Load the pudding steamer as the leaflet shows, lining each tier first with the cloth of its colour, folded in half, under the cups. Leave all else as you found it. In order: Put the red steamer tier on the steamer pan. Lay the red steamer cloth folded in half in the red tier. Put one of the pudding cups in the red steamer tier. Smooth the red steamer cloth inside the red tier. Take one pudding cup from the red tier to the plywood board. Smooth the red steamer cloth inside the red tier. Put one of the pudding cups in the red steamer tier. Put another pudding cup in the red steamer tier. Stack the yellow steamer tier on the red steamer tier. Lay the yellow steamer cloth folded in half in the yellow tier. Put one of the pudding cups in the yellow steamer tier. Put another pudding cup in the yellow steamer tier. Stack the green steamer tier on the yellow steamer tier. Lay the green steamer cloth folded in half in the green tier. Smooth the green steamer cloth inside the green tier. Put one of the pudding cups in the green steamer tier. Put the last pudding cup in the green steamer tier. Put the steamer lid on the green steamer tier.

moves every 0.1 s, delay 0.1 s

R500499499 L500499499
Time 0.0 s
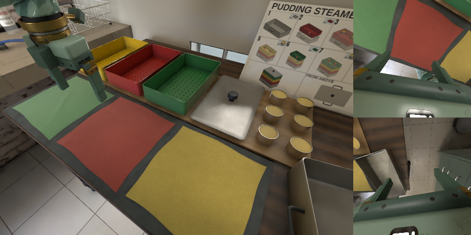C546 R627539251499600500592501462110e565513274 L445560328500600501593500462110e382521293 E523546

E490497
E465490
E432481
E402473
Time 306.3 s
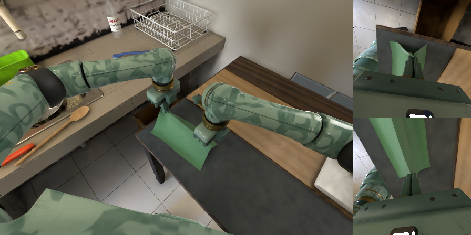C555 R527623311499600501572500570002e593573280 L491624346500600500572500570002e425564315 E512555

R498482498500500499500e499490506 L500482501
R496483497500502499500 L499483499500501500500
R493479496500504500500 L498478499500503500500
R491473496500505500500 L497473500500505500500
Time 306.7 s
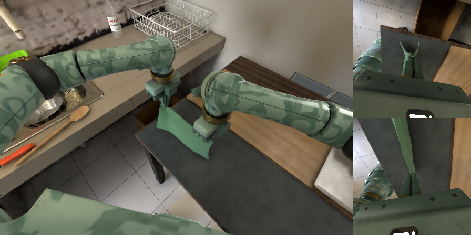C555 R526615310500600500573500568002e593568283 L491615346500600500573500569002e424560316 E512555

R490470495500505500500 L497471500500506501500
R490470494500505500500 L498470500500505501500
R490471494499505500500 L498470500500505500500
R490471495499505500500e492476509 L497471500500505500500
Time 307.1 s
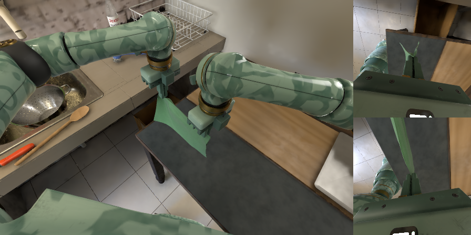C555 R521602308500600501578500562002e591557288 L490602346500600501578500563002e423552318 E512555

R490470495500505500500e493476507 L497471500499505500500
R490470495500505500500e491474507 L498471500499505500500
R490471495500505500500 L498470500500505500500
R490471495500505500500 L497471500500505500500
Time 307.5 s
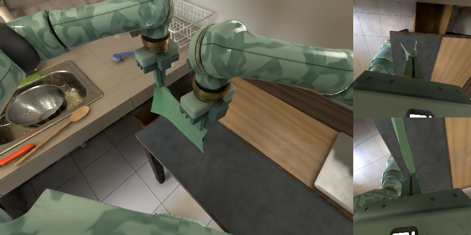C555 R517589306500600500583500556002e588545291 L489589346500600500583500556002e422544319 E512555

R490470495499505500500 L498470500500505500500e502484501
R490470494499505500500 L498470500500505501500
R490471495500505500500 L498471500500505501500
R490471495500505500500e491474500 L498472500500505500500
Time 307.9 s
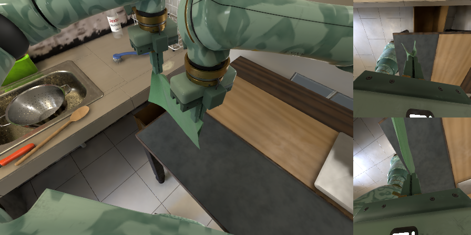C555 R513576303500600500587500550002e584532293 L488576346500600500587500550002e421536319 E512555

R491473495500504500500e492477499 L497473500500505500500
R492477495500504500500e491481499 L498476500500504500500
R494482496500503500500 L499482500500503500500
R496487498500502500500 L499488500
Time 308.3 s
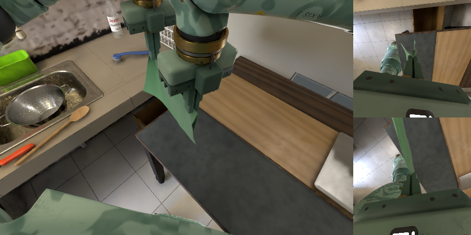C555 R509565301500600500590500544002e580522292 L487565346500600500590500544002e422528319 E512555

R498493499 L499493500500501500500
hold
hold
hold
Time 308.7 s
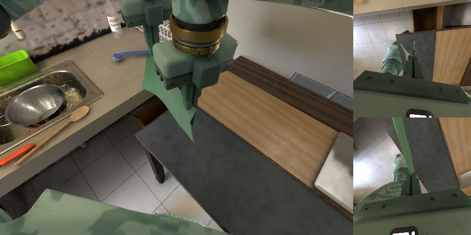C555 R508562301500600500590500543002e579518292 L487563346500600500591500543002e422526318 E512555

hold
hold
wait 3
R500496499e501484495 L500496499e500489498
R500489499e501459487 L500489498e498467492
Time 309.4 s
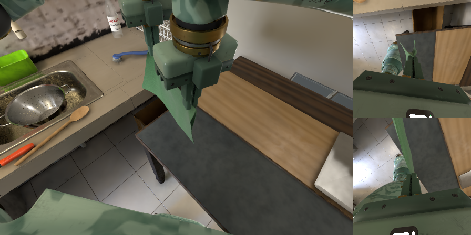C555 R508563301500600500590500543002e579519292 L487563346500600500590500543002e422526318 E512555

R500481498e499445482 L500480497e498452488
R500475498e497446481 L499475497e500451488
R500474499e496453483 L499475499e502458489
R500477501e496461486 L500478501e503464491
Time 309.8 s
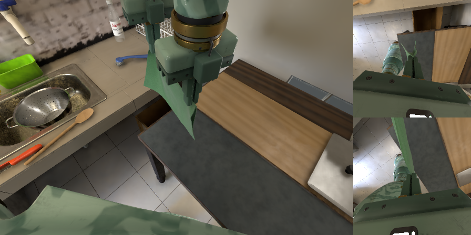C555 R508562304500600500590500543002e579506288 L487562349500600501590500543002e422516317 E512555

R501483501500501500500e497469490 L501483501499500500500e504470493
R501491500e497479493 L501491500e503479496
Re498490497 Le502490497
hold
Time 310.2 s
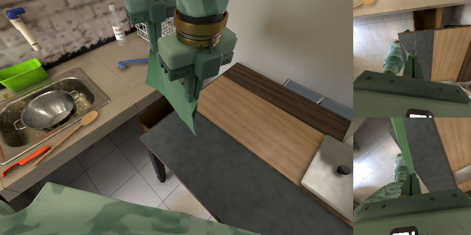C555 R509563306500600500591500542002e577499286 L488563352500600500590500543002e424511316 E512555

hold
hold
hold
hold
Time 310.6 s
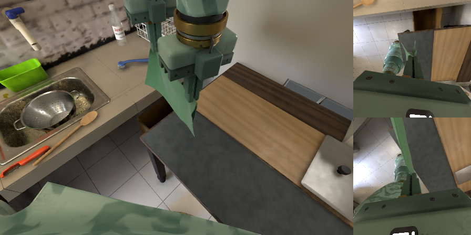C555 R509563306500600500591500542002e577499285 L488563352500600500590500543002e424510316 E512555

hold
hold
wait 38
B498495493
B494488481
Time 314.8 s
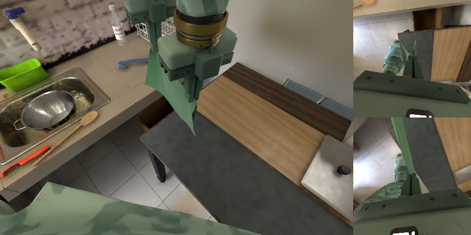C555 R509563306500600500591500542002e577499285 L488563352500600500590500543002e424510315 E512555

R503499498 L503499498 B489480470
B485473459
B482467450
B479463443
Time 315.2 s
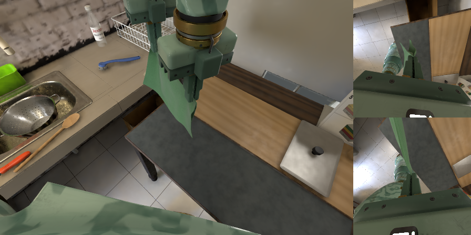C555 R509563306500600500591500542002e574498288 L488563352500600500590500543002e421510315 E512555

B477460439
B476458436
B476458436
B477460439
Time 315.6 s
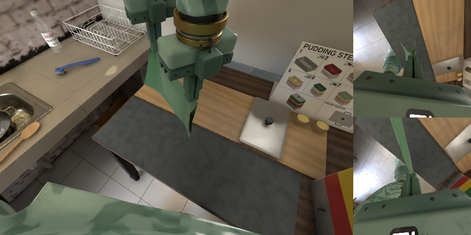C555 R509563306500600500591500542002e573499289 L488563352500600500590500543002e420510315 E512555

B480464444
B483468451
B486474461
B490481472
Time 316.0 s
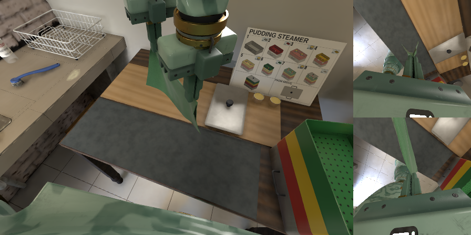C555 R509563306500600500591500542002e575499288 L488563352500600500590500543002e421510316 E512555

B494489483
B498494492
B500491488
B501482476
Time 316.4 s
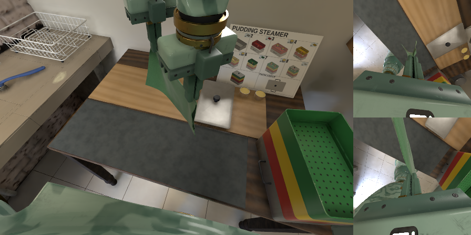C555 R509563306500600500591500542002e577499286 L488563352500600500590500543002e424510316 E512555

B502471462
B502461449
B502454440
B502449434
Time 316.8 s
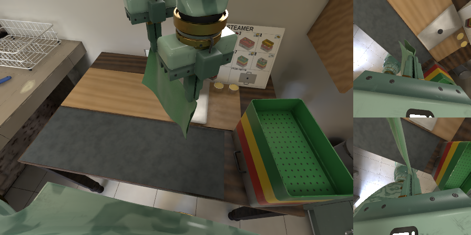C555 R509563306500600500591500542002e573498287 L488563352500600500591500543002e419510314 E512555

B501447430
B501447430
B502449433
B502455440
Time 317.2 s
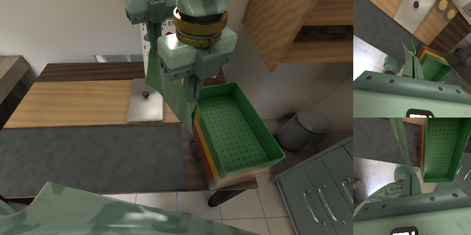C555 R509563306500600500591500542002e572499287 L488563352500600500590500543002e419510314 E512555

B501462451
B501471463
B501482477
hold
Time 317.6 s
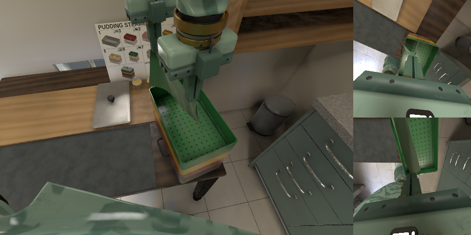C555 R509563306500600500591500542002e575499286 L487563352499600500590501543002e422510315 E512555

hold
hold
hold
hold
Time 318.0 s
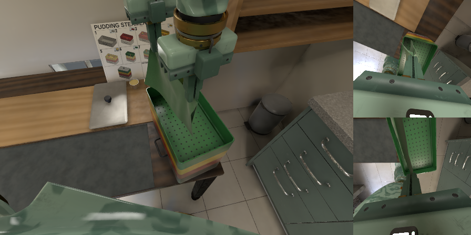C555 R509563306500600500591500542002e578499285 L488563352500600500590500543002e425510316 E512555

hold
hold
hold
hold
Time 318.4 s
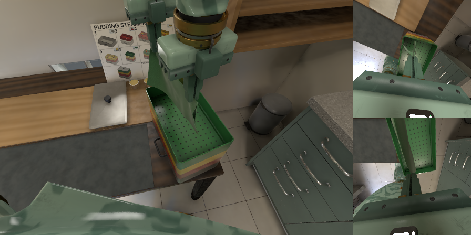C555 R509563306500600500591500542002e577499285 L488563352500600500590500543002e425510316 E512555

hold
hold
hold
hold
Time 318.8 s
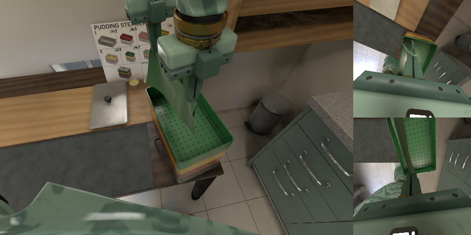C555 R509563306500600500591500542002e577499285 L488563352500600500590500543002e424510316 E512555

hold
hold
hold
hold
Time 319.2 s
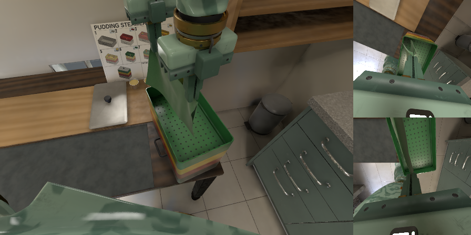C555 R509563306500600500591500542002e577499285 L488563352500600500590500543002e424510316 E512555

hold
hold
hold
hold
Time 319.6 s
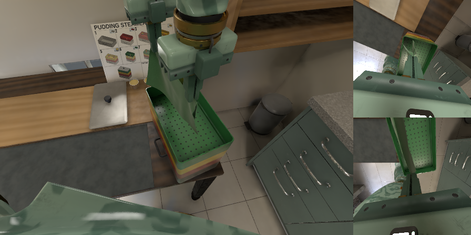C555 R509563306500600500591500542002e577499285 L488563352500600500590500543002e424510316 E512555

hold
hold
hold
hold
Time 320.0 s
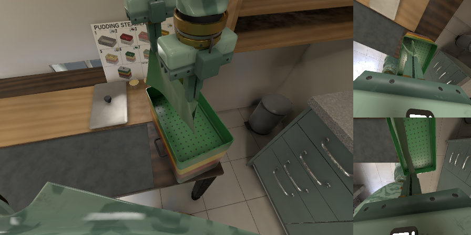C555 R509563306500600500591500542002e577499285 L488563352500600500590500543002e424510316 E512555

hold
hold
hold
hold
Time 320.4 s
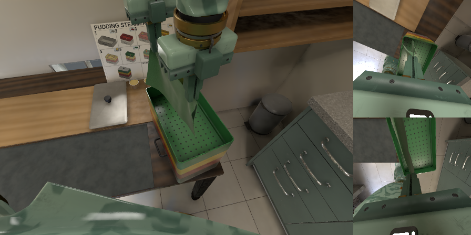C555 R509563306500600500591500542002e577499285 L488563352500600500590500543002e424510316 E512555

hold
hold
hold
hold
hold
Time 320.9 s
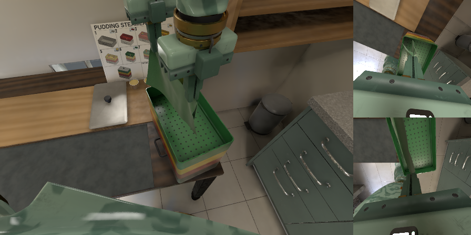C555 R509563306500600500591500542002e577499285 L488563352500600500590500543002e424510316 E512555

hold
hold
hold
hold
hold
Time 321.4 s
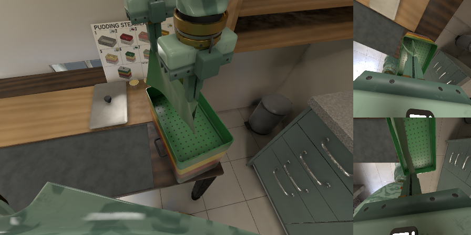C555 R509563306500600500591500542002e577499285 L488563352500600500590500543002e424510316 E512555

hold
hold
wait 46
R502506496500501500500 L505506497500501500500
R503512492500502500500 L510512495500502500500
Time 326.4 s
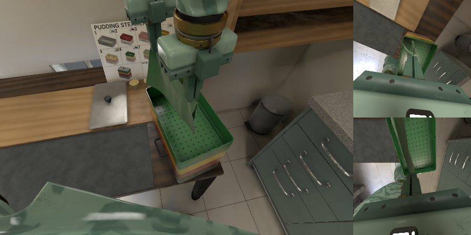C555 R509563306500600500591500542002e577499285 L488563352500600500591500543002e424510316 E512555

R504515491 L513514494500502500500
R504515491500502500500 L512514495500502500500
R502516492 L508515496
R500517495 L505515497
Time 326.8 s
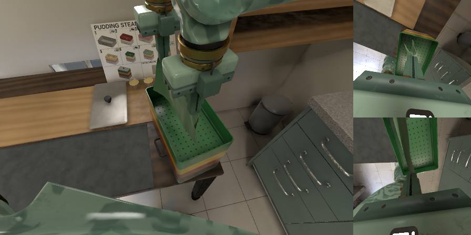C555 R511570302500600500592500540002e579500286 L493570349500600500592501540002e427513317 E512555

R498518497 L502516498
R497518497 L500516499
R497512498 L498511499
R497506498 L496506498
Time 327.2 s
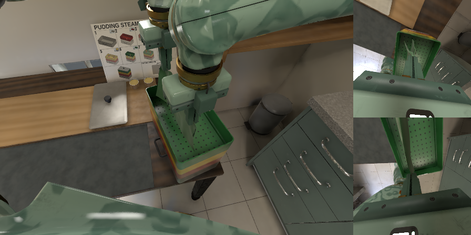C555 R510578301500600500592500540002e578504288 L494577349500600499592501540002e428516319 E512555

R495505497 L494504497
R494506496 L492505496
R493506497 L491506496
R493506497 L491507496
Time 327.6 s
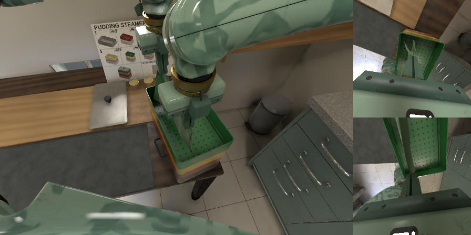C555 R508581300500600500592500539002e576506289 L491580348500600500592500540002e425518318 E512555

R494506497 L491506496
R494506496 L491506495
R494506496 L490505495
R494505497 L490504495
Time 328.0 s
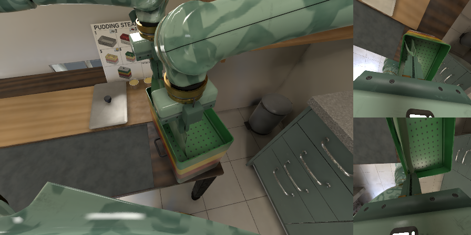C555 R505584299500600500592500539002e573507291 L487583346500600500592500540002e421519318 E512555

R494504497 L491504496
R495504497 L493503496
R496503498 L494502497
R498501498 L496501498
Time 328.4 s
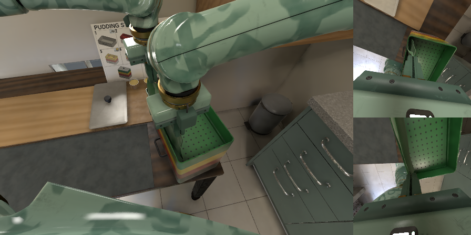C555 R502586298500600500592500540002e570508291 L483584344500600500592500540002e417520317 E512555

R499500499 L498500499
hold
hold
hold
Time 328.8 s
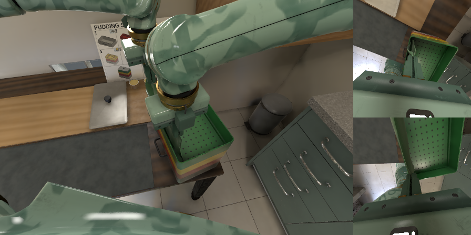C555 R502586298500600500592500540002e570508292 L482585344500600500592500540002e416520316 E512555

R500500499
L500500499
R501500499 L501500499
R501500499
